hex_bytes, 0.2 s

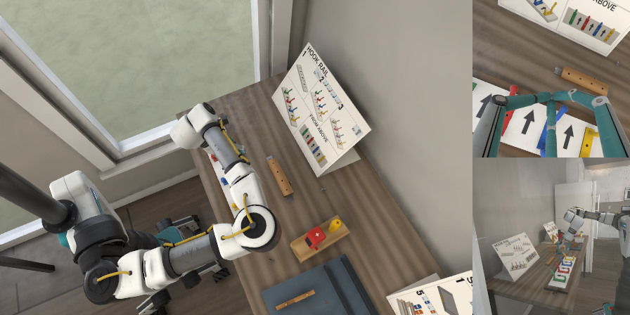R -75 1032 509, 48 86 19, 29 5 -95, 3, tips 0 -7 199, 7 5 200, -7 5 200. Base. Camera 1176, -8 90 42, 100 9 0

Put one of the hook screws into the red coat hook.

6EC66F74C7CF8E6451FFF800800800800800800800800800800800800
